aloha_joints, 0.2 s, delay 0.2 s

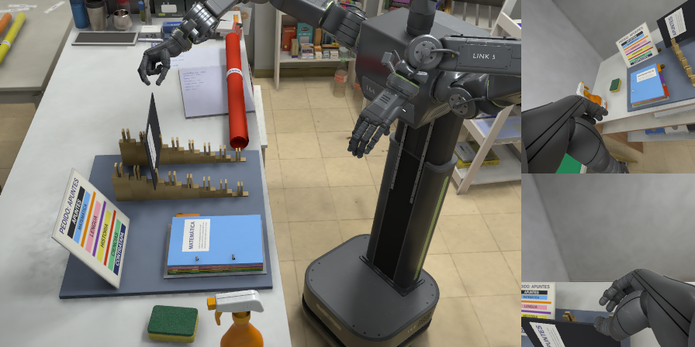R joints 127 58 -124 91 -110 36 -74, 672 -310 265, 53 54 -65, 75 -66 5, 15, tips 13 26 104, 20 53 106, 5 53 105, -8 34 55, -17 33 50. L joints -11 130 38 121 105 -64 55, 444 221 306, 0 0 -100, -100 0 0, 81, tips 13 10 103, 18 -89 104, 3 -90 105, -11 -90 102, -24 -88 86. Torso joints 803. Base. Camera 1166 801 990, -45 -60 -66, -80 59 1
[-0.183, 2.262, 0.669, 2.110, 1.839, -1.114, 0.960, 1.00, 0.013, 0.010, 0.103, 0.018, -0.089, 0.104, 0.003, -0.090, 0.105, -0.011, -0.090, 0.102, -0.024, -0.088, 0.086, 2.214, 1.006, -2.170, 1.592, -1.921, 0.631, -1.287, 0.18, 0.013, 0.026, 0.104, 0.020, 0.053, 0.106, 0.005, 0.053, 0.105, -0.008, 0.034, 0.055, -0.017, 0.033, 0.050, 0.803, 0.000, 0.000, 0.000]

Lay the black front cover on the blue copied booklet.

[-0.183, 2.263, 0.669, 2.110, 1.839, -1.114, 0.960, 1.00, 0.013, 0.010, 0.103, 0.018, -0.089, 0.104, 0.003, -0.090, 0.105, -0.011, -0.090, 0.102, -0.024, -0.088, 0.086, 2.195, 1.015, -2.180, 1.571, -1.901, 0.576, -1.397, 0.19, 0.013, 0.025, 0.104, 0.020, 0.054, 0.105, 0.005, 0.053, 0.105, -0.008, 0.034, 0.055, -0.018, 0.033, 0.050, 0.803, 0.000, 0.000, 0.000]
